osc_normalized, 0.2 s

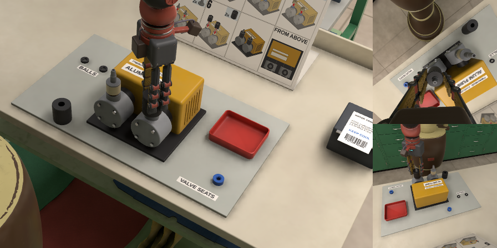R 487 -155 966, -1 0 -100, 52 86 -1, 42. Camera -322 -680 1880, 61 33 -72, 55 -83 9

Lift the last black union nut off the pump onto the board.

[0.004, -0.001, -0.003, 0.001, 0.003, 0.010, 0.50]
